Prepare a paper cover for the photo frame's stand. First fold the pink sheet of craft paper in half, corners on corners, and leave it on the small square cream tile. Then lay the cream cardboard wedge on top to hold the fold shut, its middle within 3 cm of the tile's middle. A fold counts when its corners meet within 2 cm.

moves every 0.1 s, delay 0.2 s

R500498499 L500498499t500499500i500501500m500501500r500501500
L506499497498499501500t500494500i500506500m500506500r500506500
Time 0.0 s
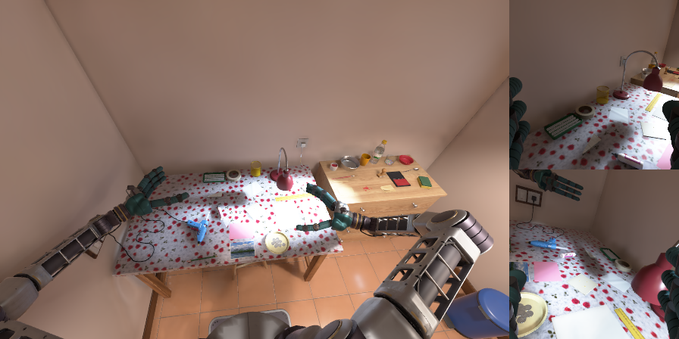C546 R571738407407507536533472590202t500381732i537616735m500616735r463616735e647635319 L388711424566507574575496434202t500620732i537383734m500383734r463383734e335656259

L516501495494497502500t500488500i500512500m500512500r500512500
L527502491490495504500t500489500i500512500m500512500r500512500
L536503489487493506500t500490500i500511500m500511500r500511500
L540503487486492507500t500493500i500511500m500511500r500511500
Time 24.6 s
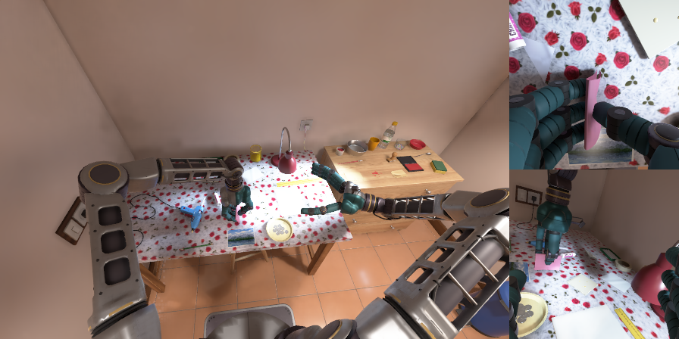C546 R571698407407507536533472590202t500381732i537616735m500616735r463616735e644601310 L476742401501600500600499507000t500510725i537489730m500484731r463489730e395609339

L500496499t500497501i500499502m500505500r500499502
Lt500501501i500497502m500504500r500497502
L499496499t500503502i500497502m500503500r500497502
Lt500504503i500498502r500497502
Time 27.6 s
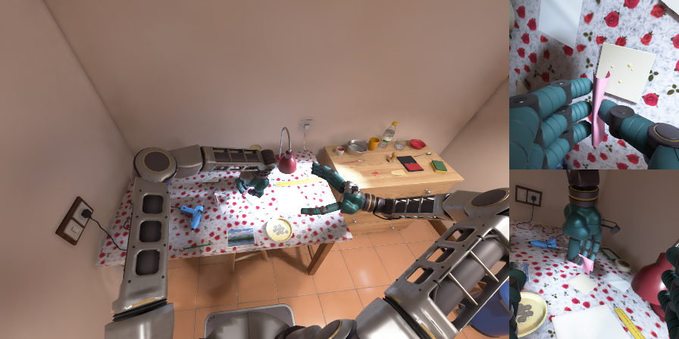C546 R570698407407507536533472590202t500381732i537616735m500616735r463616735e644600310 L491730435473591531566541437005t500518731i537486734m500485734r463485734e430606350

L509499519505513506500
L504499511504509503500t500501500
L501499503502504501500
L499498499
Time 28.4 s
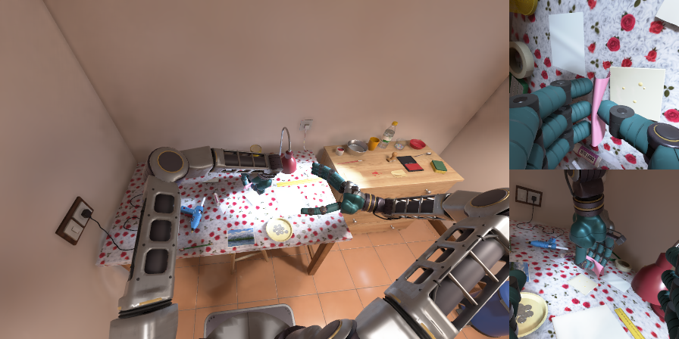C546 R570698407407507536533472590202t500381732i537616735m500616735r463616735e644600310 L495730444472587542549550429006t500518731i537486734m500485734r463485734e435607351

L499505499
L499512498
L501517496
L503518493t500501500e506516505
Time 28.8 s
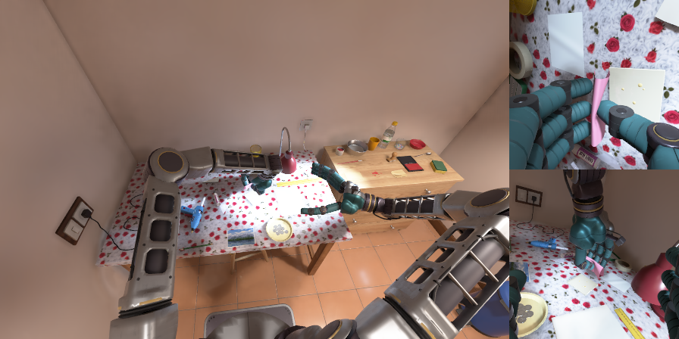C546 R570698407407507536533472590202t500381732i537616735m500616735r463616735e644600310 L495733444472587542549550429005t500518731i537486734m500485734r463485734e435608352

L505516491e506516505
L506514490
L506511489
L506510488
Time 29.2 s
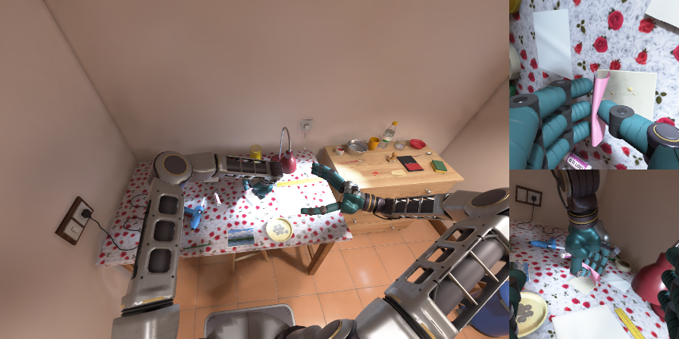C546 R570698407407507536533472590202t500381732i537616735m500616735r463616735e644600310 L497740441472586542549550429006t500518731i537486734m500485734r463485734e437612353

L506507489t500499500
L506505490499500499500
L504501492494500496500t500501500i500499500m500499500r500499500
L501498495489500493500t500503500i500497500m500498500r500497500
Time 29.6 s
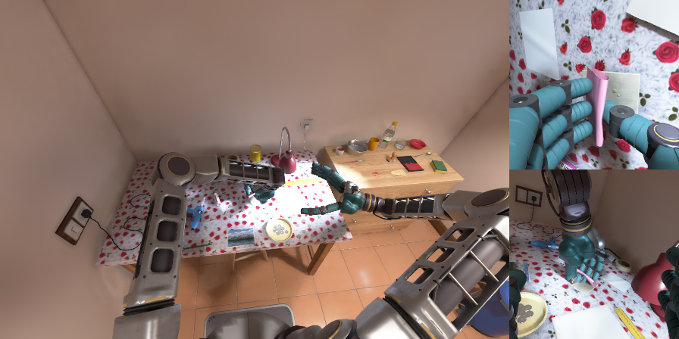C546 R570698407407507536533472590202t500381732i537616735m500616735r463616735e644600310 L500744437472587542549550429005t500518731i537486734m500485734r463485734e438614353

L499497498485500490500t500509501i500490501m500491501r500490501
L499498498483500489500t500503501i500496501m500496501r500496501
L499499498484500489500t500507500i500492500m500493500r500493500
L500500498485500490500t500503500i500498500m500498500r500498500
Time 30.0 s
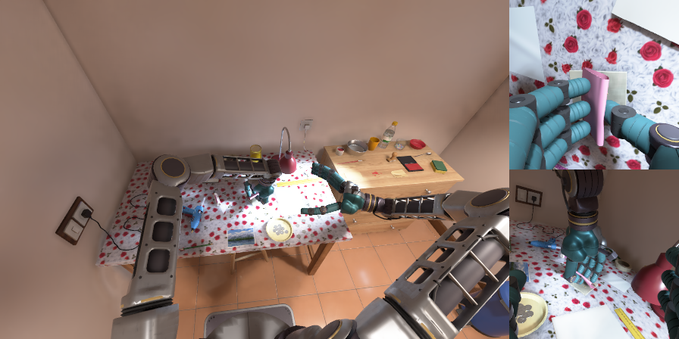C546 R570698407407507536533472590202t500381732i537616735m500616735r463616735e644600310 L501745435483595525554530421017t500523732i537479735m500479735r463479735e432617353

L500501498486500490500t500508500i500492500m500493500r500492500
L501501497487500490500t500502500i500498500m500498500r500498500
L499500499487500490500t500507500i500493500m500493500r500493500
L497499500487500491500t500508500i500492500m500492500r500492500
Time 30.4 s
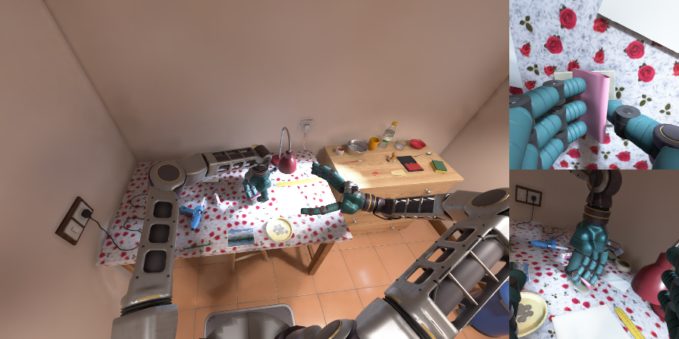C546 R570698407407507536533472590202t500381732i537616735m500616735r463616735e644600310 L502746433497600504556505417027t500529732i537474735m500474735r463473735e429626354

L497498501492500494500
hold
hold
hold
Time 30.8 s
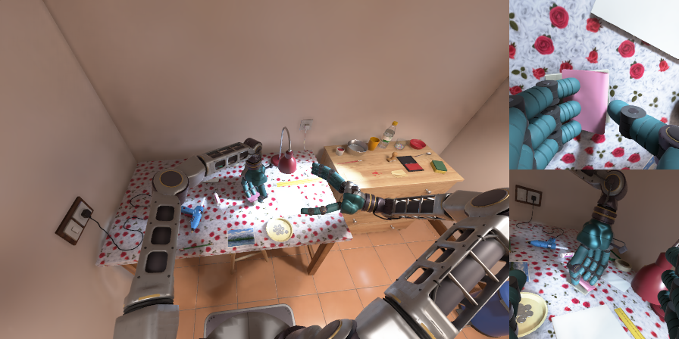C546 R570698407407507536533472590202t500381732i537616735m500616735r463616735e644600310 L502746433507599491556489418042t500536732i537466735m500466735r463466735e430633354

L498495501495499497500
L497494503489499493500t500497500i500504500m500503500r500503500
L494494506487500491500t500495500i500506500m500505500r500505500
L494497506488500492500t500493500i500506500m500507500r500507500
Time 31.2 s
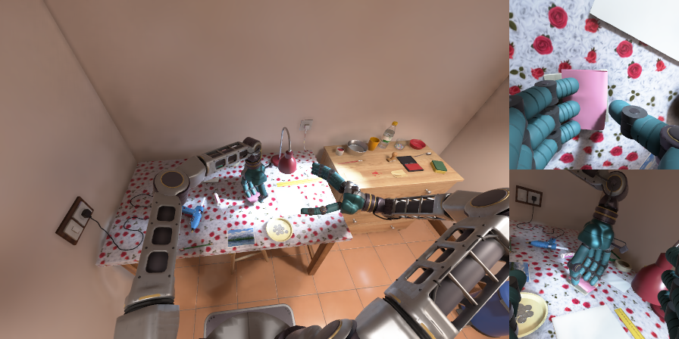C546 R570698407407507536533472590202t500381732i537616735m500616735r463616735e644600310 L502744434511598484556481419042t500537732i537466735m500466735r463466735e432636355

L495499505493500495500i500506500
L496501503t500495500i500506500m500505500r500505500
L496500502t500495500i500506500m500505500r500505500
L498499501t500495500i500505500m500505500r500505500
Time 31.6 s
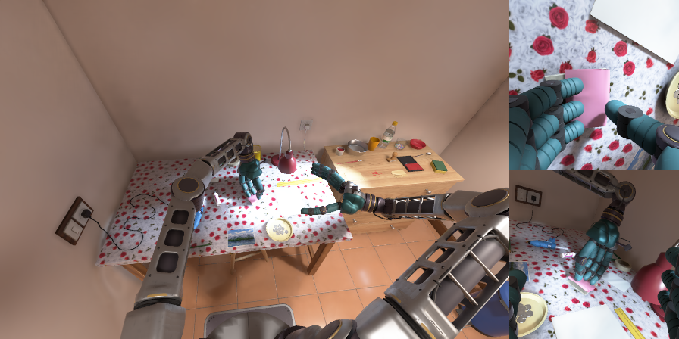C546 R570698407407507536533472590202t500381732i537616735m500616735r463616735e644600310 L500744436520594473553466422028t500530732i537474735m500473735r463473735e442644356

L500499500505500504500t500498499i500502499m500501499r500501499
L501501497510500507500t500492497i500506498m500505498r500505498
L501500495513500509500t500498499i500502499m500501499r500502499
L501500494514500509500t500492498i500505499m500504499r500505499
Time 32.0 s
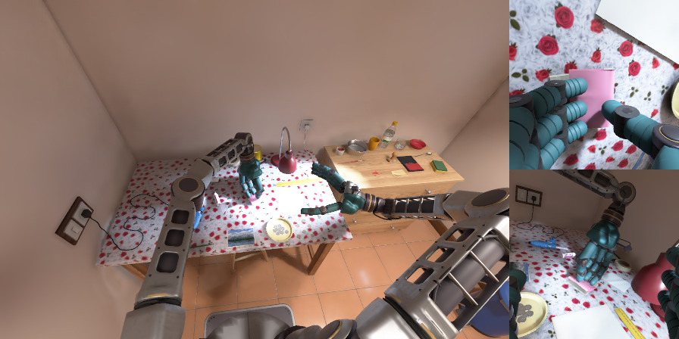C546 R570698407407507536533472590202t500381732i537616735m500616735r463616735e644600310 L500745436514597479554475420019t500525731i537479734m500478734r463477734e438641356

L502499496511500506500t500488496i500506498m500506499r500506499
Lt500487495i500507498m500507498r500507498
Lt500492497r500505499
Lt500499500i500502500m500502500r500501500
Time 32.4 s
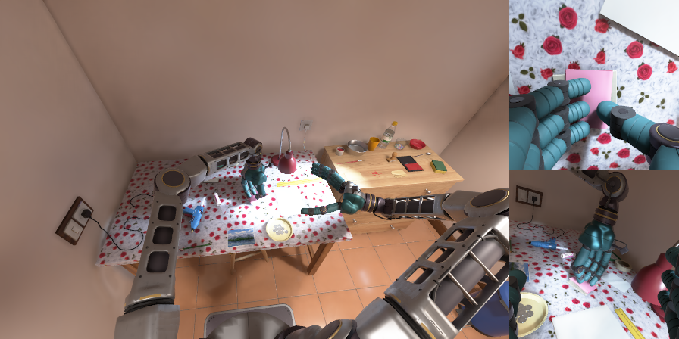C546 R570698407407507536533472590202t500381732i537616735m500616735r463616735e644601310 L500746436504600494556493418002t500514727i537485732m500484732r463484732e430632355

L499499499t500505503i500499501m500499501r500499501
Lt500506504i500497502m500498502r500497502
L500501498504500502500t500506504
L501505497509500506500t500505502
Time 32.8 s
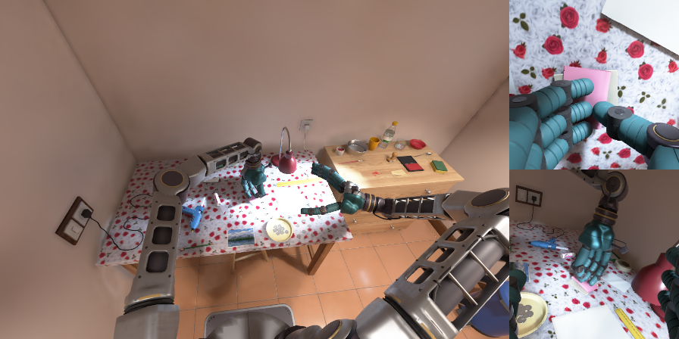C546 R570698407407507536533472590202t500381732i537616735m500616735r463616735e644600310 L500746436505600493556491418002t500515729i537486733m500484733r463484733e430633355

L501506496509500506500
L501503497505500503500t500502501
hold
L498502499t500503502
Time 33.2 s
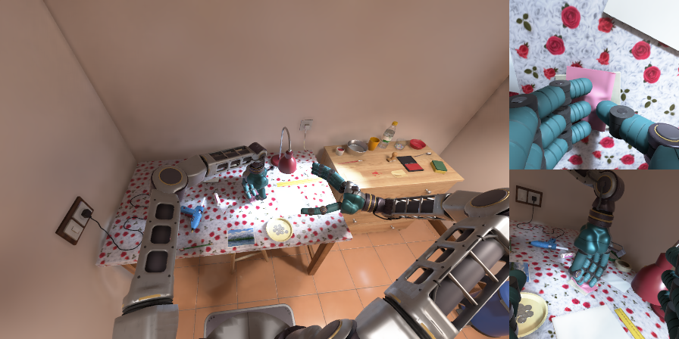C546 R570698407407507536533472590202t500381732i537616735m500616735r463616735e644601310 L501748436498600503556504417006t500517730i537485734m500483734r463483734e429628355

L498503499
L498504499
hold
hold
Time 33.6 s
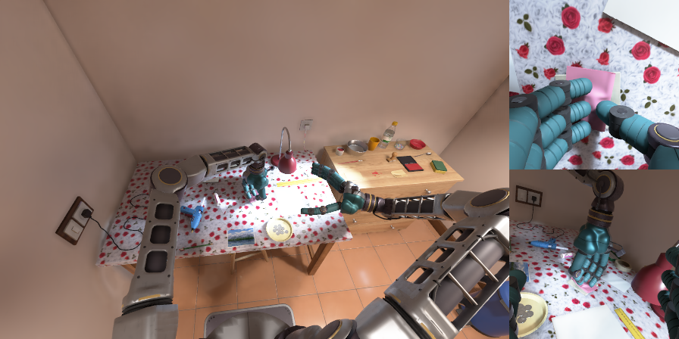C546 R570698407407507536533472590202t500381732i537616735m500616735r463616735e644601310 L501748436499600503556503417006t500517730i537485734m500483734r463483734e429628355

L499496499i500499501
L498488499m500499501r500499501
L497476498t500506501i500495501m500495501r500495501
L495467496501500500500t500512501i500488501m500489501r500489501
L491465493503500502500t500516500i500484500m500485500r500485500
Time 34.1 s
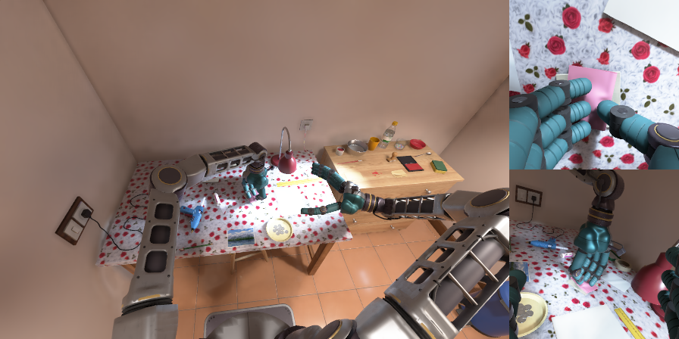C546 R570698407407507536533472590202t500381732i537616735m500616735r463616735e644600310 L500746435498600503556503417009t500520731i537484735m500482734r463482734e428625354

L486469490505500504500t500513500i500486500m500488500r500488500
L484474488505500504500
L484479489504500503500m500497500
L489487493502500502500
